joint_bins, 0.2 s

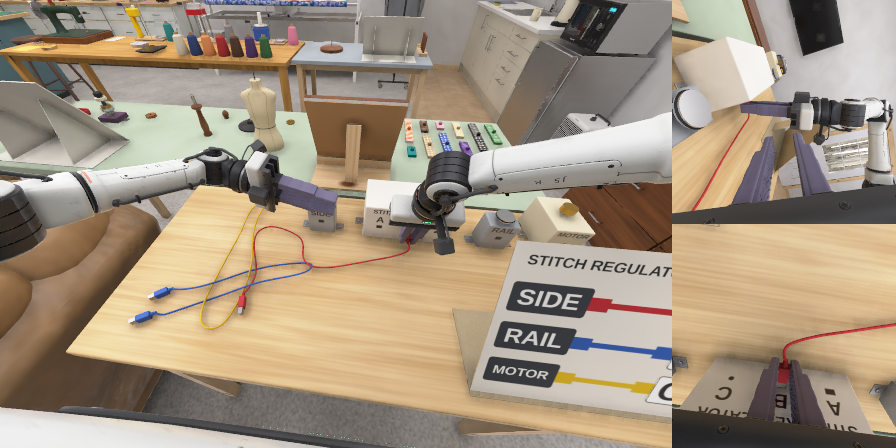R joints 107 25 -126 101 -100 55 -100, 531 -128 885, 33 -1 -95, 2 100 0, 15. L joints 77 42 -98 70 -7 67 -24, 508 59 1003, -14 -97 -17, -16 -15 98, 27. Torso joints 378. Base. Head 6 48. Camera 148 8 1345, 66 7 -74, 11 -99 0

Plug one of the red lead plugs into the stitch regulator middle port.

128 127 129 125 129 128 126 1 128 128 128 128 128 128 128 54 128 128 128 128 128 128
